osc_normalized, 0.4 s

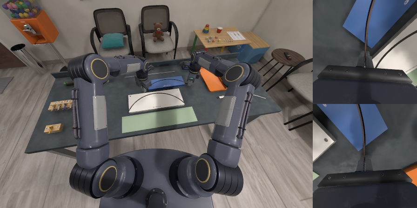R 635 -243 15, 0 1 -100, 93 -37 0, 3. L 575 83 15, 0 0 -100, -72 -69 0, 3. Camera 45 -1 647, 55 0 -84, 0 -100 0

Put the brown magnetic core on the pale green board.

[0.000, -0.001, 0.198, 0.000, 0.000, 0.000, 1.00, 0.000, 0.002, 0.198, 0.000, 0.000, 0.000, 1.00]
